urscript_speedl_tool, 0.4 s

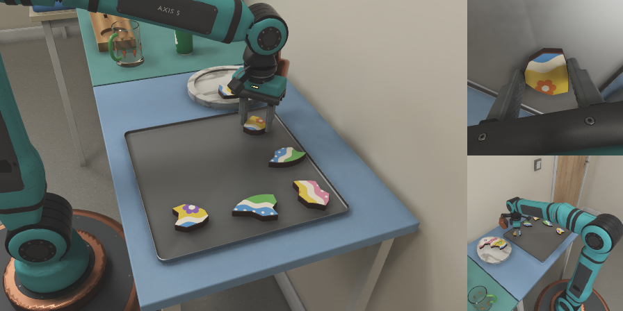R 67 560 803, 0 100 0, -91 0 41, 51. Camera 589, 2 64 77, 100 -3 0

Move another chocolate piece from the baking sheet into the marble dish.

speedl(in_tool([-0.109, 0.111, -0.090, 0.00, 0.00, 0.45]), a=5)
rq_move(146)
